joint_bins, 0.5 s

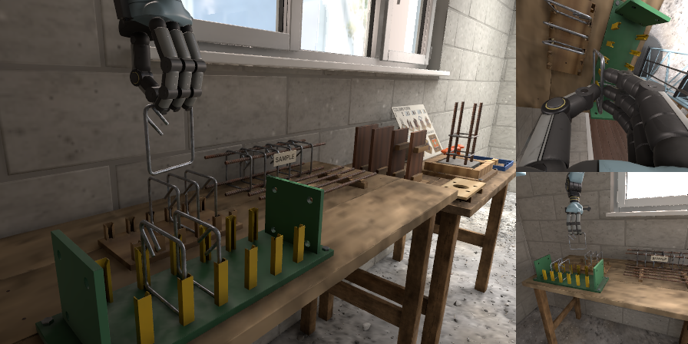R joints 37 60 42 110 123 -49 35, 613 -50 283, -20 -3 -98, -97 -12 20, 2, tips 0 -14 176, 30 11 178, 0 11 178, -30 11 178. Torso joints 830. Camera 132 344 318, 58 -78 -25, -80 -60 2

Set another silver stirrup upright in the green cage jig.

136 114 114 150 154 166 219 0 128 128 128 128 128 128 128 128 128 128 128 128 128
